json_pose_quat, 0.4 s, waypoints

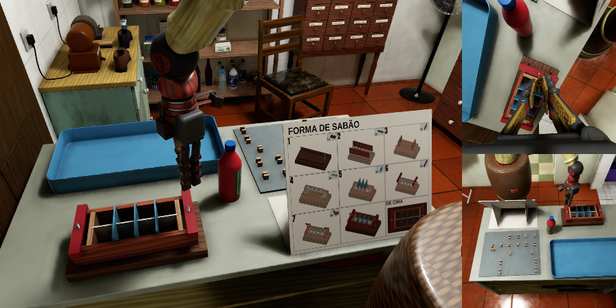R 520 341 191, 1 -2 -100, -98 -21 -1, 14. Base. Camera -14 502 678, 71 -35 -61, -44 -90 1
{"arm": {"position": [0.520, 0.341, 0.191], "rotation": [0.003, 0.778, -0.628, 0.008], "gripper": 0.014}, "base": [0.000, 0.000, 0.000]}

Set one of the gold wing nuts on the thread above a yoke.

{"arm": {"position": [0.519, 0.347, 0.127], "rotation": [-0.002, 0.779, -0.628, 0.007], "gripper": 0.000}}
